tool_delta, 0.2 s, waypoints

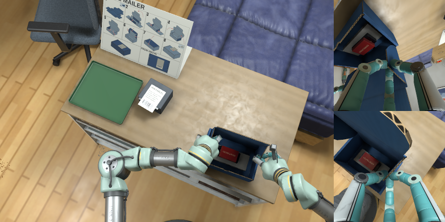R 363 1145 218, -13 82 55, 95 27 -18, 2, tips 0 -11 145, 4 6 143, -6 5 143. L 173 1145 285, 32 82 47, -85 4 52, 0, tips 0 11 144, 5 -5 144, -6 -3 143. Base. Camera 2052, 0 94 34, 100 0 0

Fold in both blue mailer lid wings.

R478500508499507508498t500511494i489490492m511493492 L521494506491485503499t500490495i489508492m511507493 B500500500
